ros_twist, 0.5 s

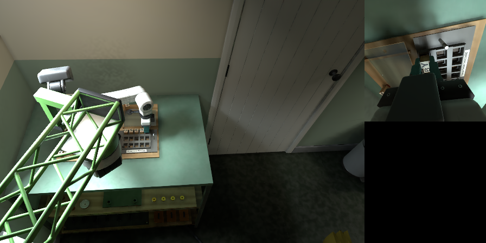R 754 30 62, 0 0 -100, -92 -38 0, 23. Base. Camera -30 -364 1266, 59 14 -79, 31 -95 6

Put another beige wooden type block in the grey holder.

twist: {linear: {x: 0.000, y: -0.001, z: -0.025}, angular: {x: 0.00, y: 0.00, z: 0.00}}
gripper: {position: 0.033}
cmd_vel: {linear: {x: 0.000, y: 0.000}, angular: {z: 0.000}}
